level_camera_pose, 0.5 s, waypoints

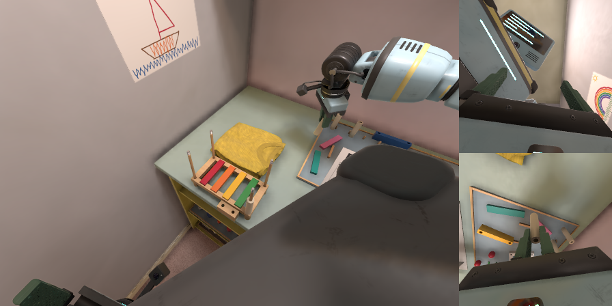R 322 408 485, 21 98 8, -4 -7 100, 17. L -145 245 -10, 17 -98 10, -93 -13 35, 110. Base. Head -30 50. Camera 550, 0 76 64, 100 0 0
R581602371521598508496493600017 L464561248517402510407487535110 B500500500 E500500

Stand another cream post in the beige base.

R561591353508599493567500574000
